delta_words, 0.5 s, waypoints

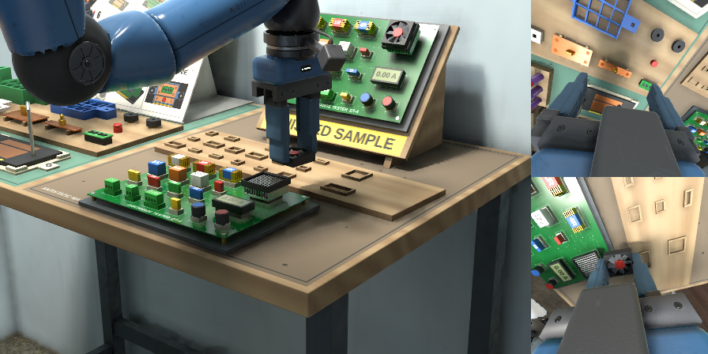R 31 325 1046, 1 100 0, 75 -1 67, 39. L -337 260 1371, 5 100 7, 90 -2 -44, 94. Base. Camera 1217, -1 33 94, 100 2 0

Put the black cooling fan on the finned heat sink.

R left 35 down 3 near 41 ccw 9 close 10 L right 0 tipaway 0 B500500500
